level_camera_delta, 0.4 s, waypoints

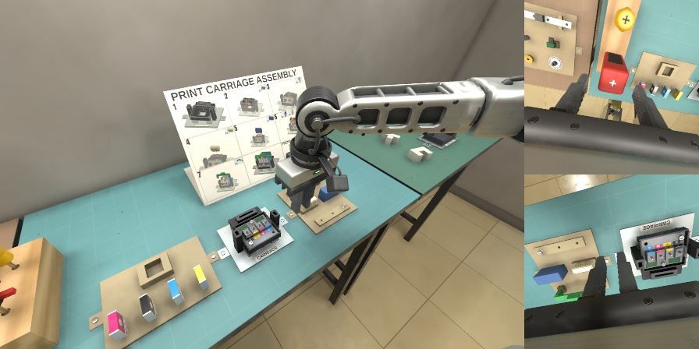R 82 351 315, 0 100 0, -84 0 -54, 17. L -396 205 120, 0 100 0, 84 0 54, 64. Base. Camera 452, 0 65 76, 100 0 0

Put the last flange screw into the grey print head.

R617534562500500500500 L500499500500500500500
